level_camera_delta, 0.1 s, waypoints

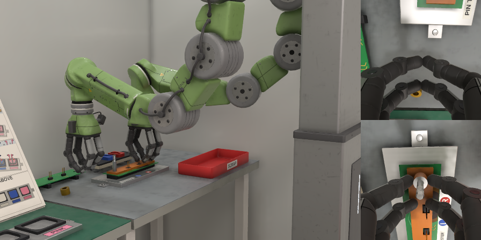R -113 359 1622, 0 100 0, 85 0 -53, 17, tips 18 -17 147, 18 16 146, -18 14 146, -18 -12 147. L -261 347 1428, 1 100 0, 85 0 -53, 0, tips 19 8 143, 18 -5 142, -18 -6 143, -18 7 143. Base. Camera 407, 0 15 99, 100 0 0

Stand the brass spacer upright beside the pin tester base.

R500499500500500499484t500507499i500493498m500497499r500503498 L487518488500501501500t500498500i500502499m500504499r500496499 B500500500
